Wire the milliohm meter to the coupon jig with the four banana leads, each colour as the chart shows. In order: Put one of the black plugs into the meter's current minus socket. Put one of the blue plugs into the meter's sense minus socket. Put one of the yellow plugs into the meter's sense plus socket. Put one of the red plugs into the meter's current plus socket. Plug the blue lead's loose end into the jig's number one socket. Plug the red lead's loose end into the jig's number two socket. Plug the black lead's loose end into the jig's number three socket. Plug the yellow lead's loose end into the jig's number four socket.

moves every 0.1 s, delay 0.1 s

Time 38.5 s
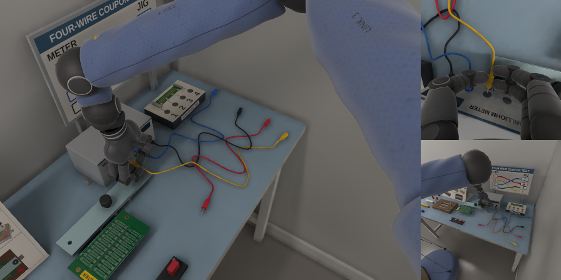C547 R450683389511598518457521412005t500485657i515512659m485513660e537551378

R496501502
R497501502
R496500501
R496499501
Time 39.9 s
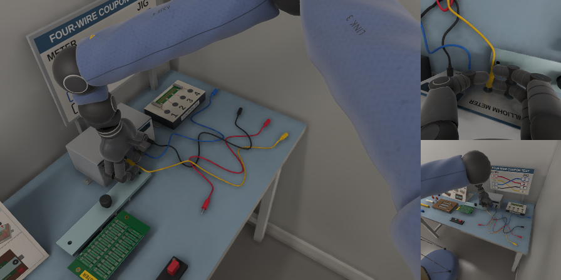C547 R447684391510598518457521412004t500485658i515512659m485513660e535552378

R498498500t500516490i500487493m500486492
Rt500516490i500486493m500485492
R497498500t500515491i500487493m500486492
R496498501
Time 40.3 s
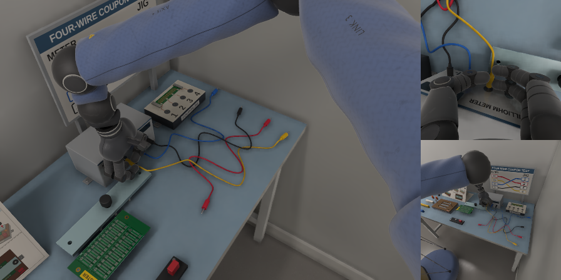C547 R446684391510598518457521412002t500487658i515510659m485512660e534552378

R495498502t500516490i500486492m500485492
R495498502
R494498501
R495498501
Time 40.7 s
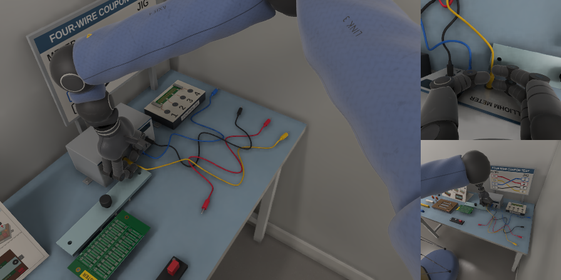C547 R445684392510598518457521412002t500487658i515510660m485512660e533552378

R496498501
hold
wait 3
R498497499t500514491i500488493m500486493
R499497498t500506495i500496496m500494496
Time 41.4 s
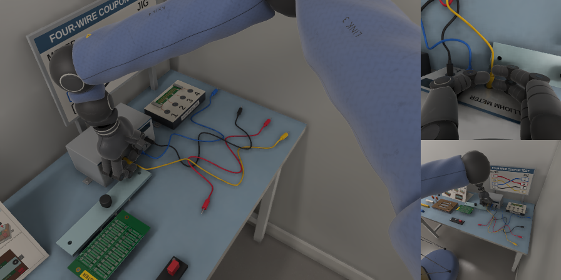C547 R445684392510598518457521412002t500487658i515510660m485512660e533552378

Rt500497500i500505500m500503499
Rt500494501i500508500m500506500
R499497498t500494501i500507500m500506500
R500497498t500495501
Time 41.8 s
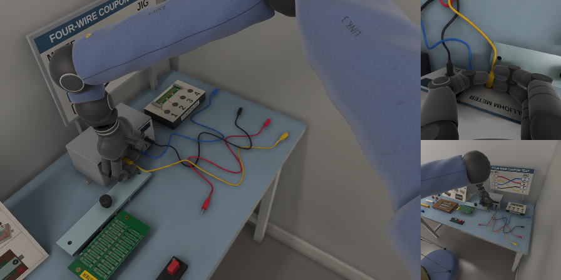C547 R445684392510598518457521412011t500483658i515516660m485516660e533552378

R500493497t500495500i500505500m500505500
R500488496i500503500
R505484493t500498500e503492500
R512484489500499499500e511491501
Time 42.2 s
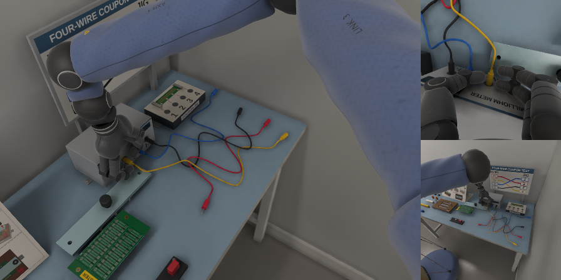C547 R445681392510598518457521412021t500478658i515521660m485521660e533551378

R524487485499494499500e523492502
R534491482497488498500e532493502
R535496482495480497500
R531498484494474497500
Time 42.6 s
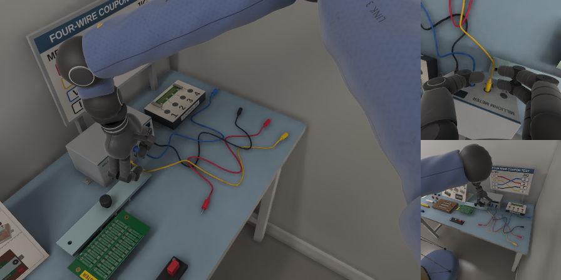C547 R454676386510598517466520408022t500477659i515521660m485522660e543546378

R527499487494472497500
R525500488495472497500
R523500488495472497500e525496499
R523500489495471498500
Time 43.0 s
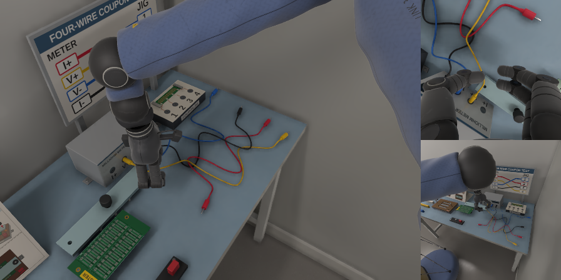C547 R466676380507599513506513401022t500477659i515521660m485522660e556545378

R522500490495471499500
R523501489495471499500
R522502489495471499500
R522502489495471499500e525499497
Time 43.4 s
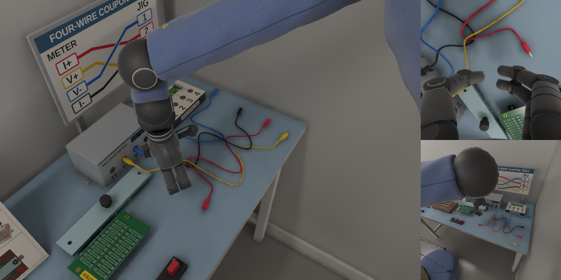C547 R476677376504600509547506412022t500477659i515521660m485522660e568544377

R523502489496471499500
R523503489496471500500
R526506488496472500500
R525506488497475501500
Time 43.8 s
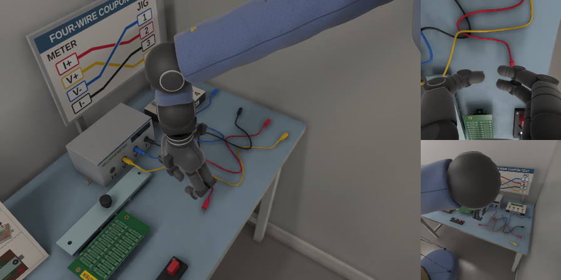C547 R486679372502600504580500440022t500477659i515521660m485522660e579543376

R523507489498480501500e529511494
R521508490498485501500e529518493
R513508493499492500500e518517496
R507507496e509512498
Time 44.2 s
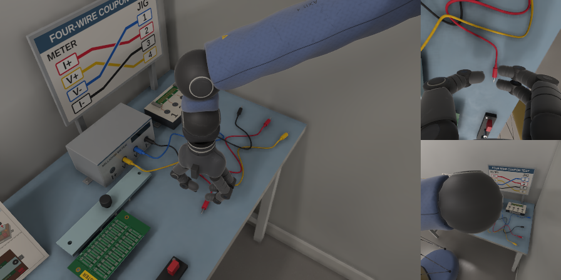C547 R496682367500600501595500467022t500477659i515521660m485522660e592548373

R501502498e501502500
hold
hold
hold
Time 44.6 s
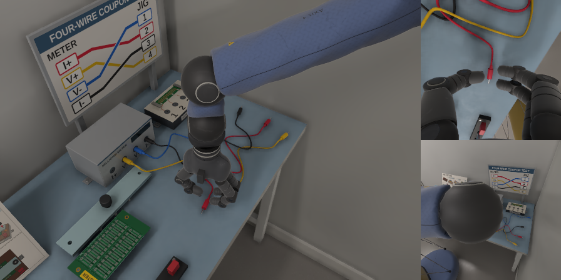C547 R498685366500600500595500469022t500477659i515521660m485522660e593550373

hold
hold
R500503500500502500500
R500507501500505500500
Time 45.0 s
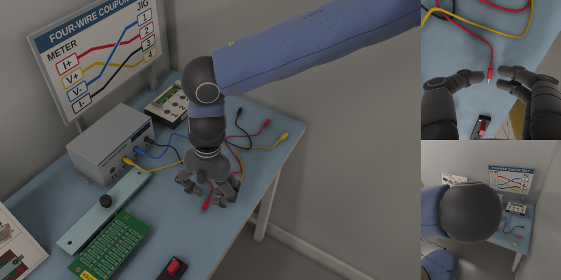C547 R498685366500600500595500469022t500477659i515521660m485522660e593550373

R500511500500505500500
R500512500500504500500
R500511499
R500509499
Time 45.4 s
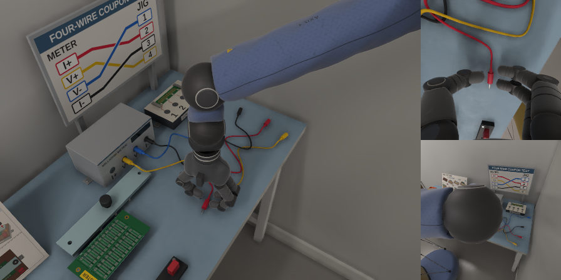C547 R498690367500600500593499463022t500477659i515521660m485522660e592553373

R500505499
R500502499
hold
hold
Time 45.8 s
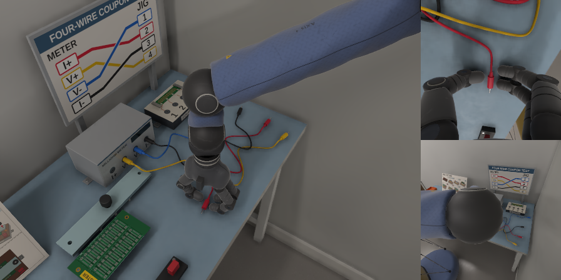C547 R498693367500600500593500463022t500477658i515521660m485522660e592554374

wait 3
R500500498500498500500
R499499498500496500500t500505500i500496500m500496500
Rt500506500
Ri500495500m500495500
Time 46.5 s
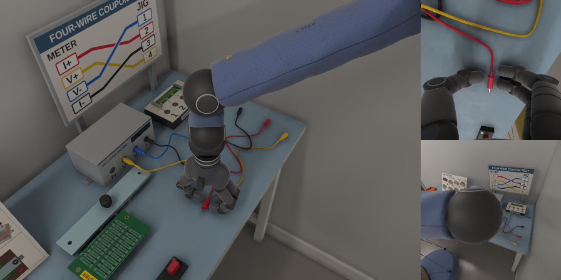C547 R498693367500600500594500466018t500479658i515520660m485520660e592554374

R500499499t500503500i500495500m500495500
Rt500502500i500495500
Rt500503500m500496500
Rt500499500i500499500m500499500
